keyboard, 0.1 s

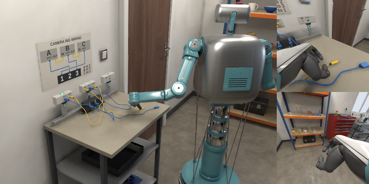R 920 647 2116, -21 82 53, 93 0 37, 10, tips 18 30 107, 17 65 108, 7 44 74. L 13 825 1650, 42 81 41, 66 3 -75, 11, tips 18 -28 106, 18 -65 108, 7 -43 74. Base. Camera 860, 1 39 92, 100 -2 0

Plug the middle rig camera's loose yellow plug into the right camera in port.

R> x1 L> d4 f2 w5
